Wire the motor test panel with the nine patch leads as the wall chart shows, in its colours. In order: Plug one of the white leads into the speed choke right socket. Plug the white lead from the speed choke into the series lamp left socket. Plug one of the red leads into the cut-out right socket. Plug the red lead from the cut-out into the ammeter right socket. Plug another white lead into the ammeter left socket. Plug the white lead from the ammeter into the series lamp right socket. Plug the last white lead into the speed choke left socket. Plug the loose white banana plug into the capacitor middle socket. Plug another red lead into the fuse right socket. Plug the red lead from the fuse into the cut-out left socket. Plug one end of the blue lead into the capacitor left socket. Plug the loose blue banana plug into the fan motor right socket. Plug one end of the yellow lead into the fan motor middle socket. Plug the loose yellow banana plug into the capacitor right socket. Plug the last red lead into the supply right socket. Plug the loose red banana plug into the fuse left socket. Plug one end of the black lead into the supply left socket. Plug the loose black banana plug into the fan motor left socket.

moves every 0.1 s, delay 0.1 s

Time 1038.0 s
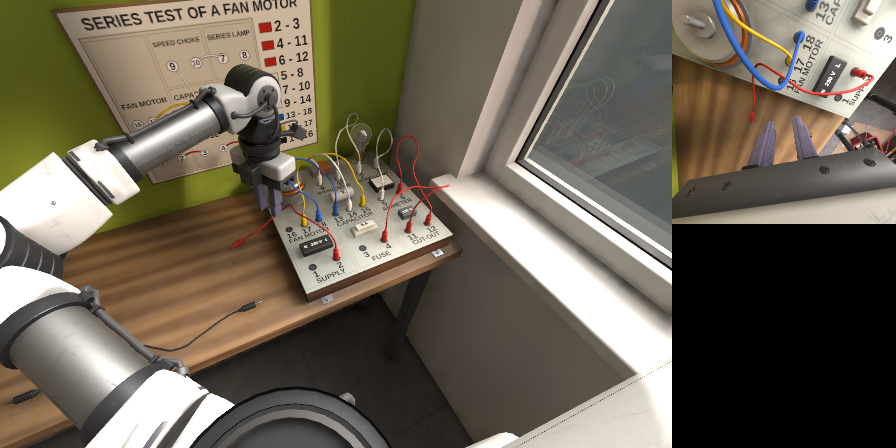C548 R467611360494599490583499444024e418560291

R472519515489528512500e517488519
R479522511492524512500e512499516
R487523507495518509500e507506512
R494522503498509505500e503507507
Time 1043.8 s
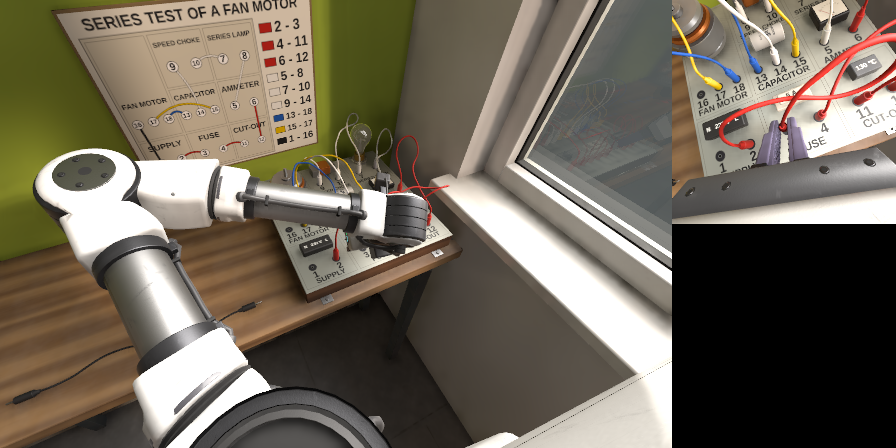C548 R516626353487583555597499525011e435559312

R500507500
hold
R499503501
hold
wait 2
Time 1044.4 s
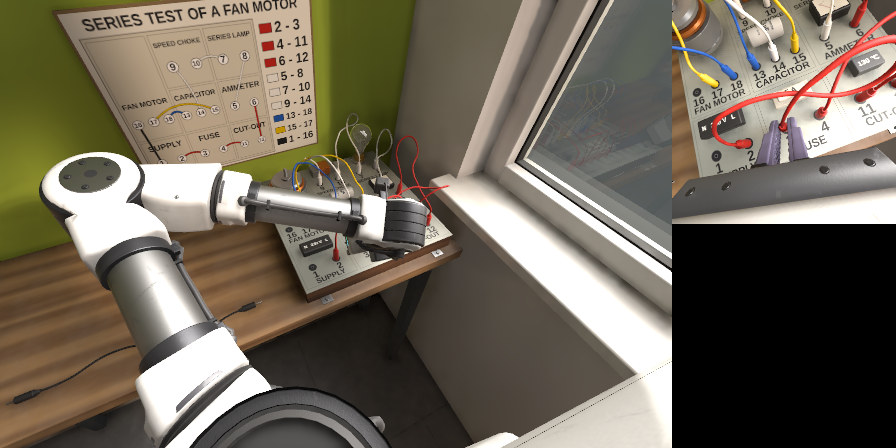C548 R516628352487583555597499524011e435560312

R499507501
R499512501e502503502
R499515501e503505503
R499517501e502506503
hold
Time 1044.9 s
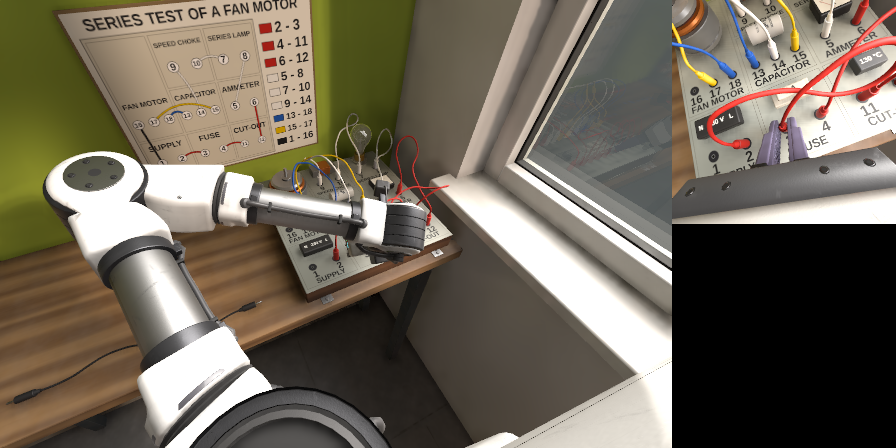C548 R516630353487582556597499525011e436561313

hold
R499506501
R499500501
R499499501
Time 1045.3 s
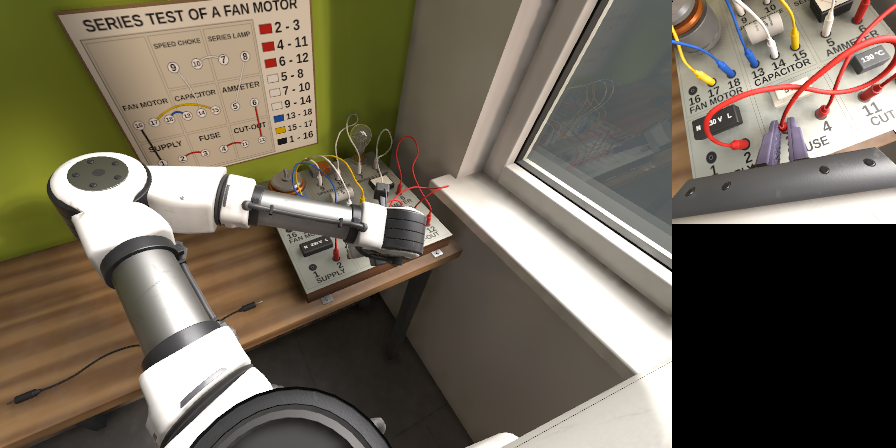C548 R516630353487582556597499524011e436561313

hold
hold
R500499500500500500513
hold
hold
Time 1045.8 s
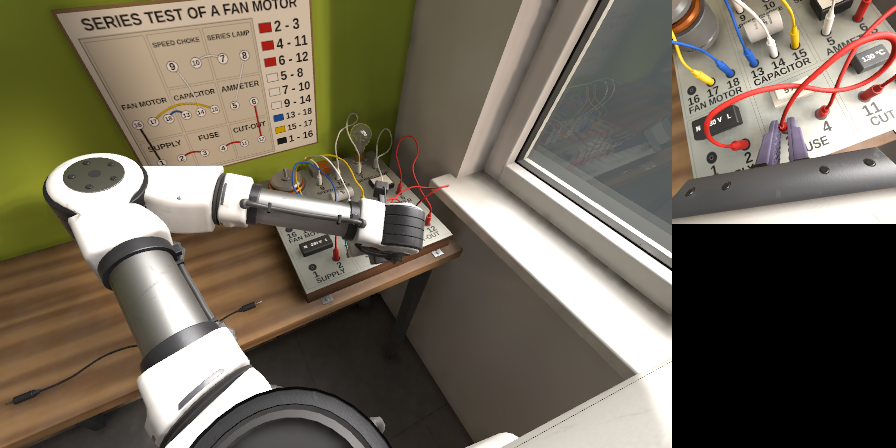C548 R516630352487583555597499524011e435561312

hold
hold
hold
R500497499
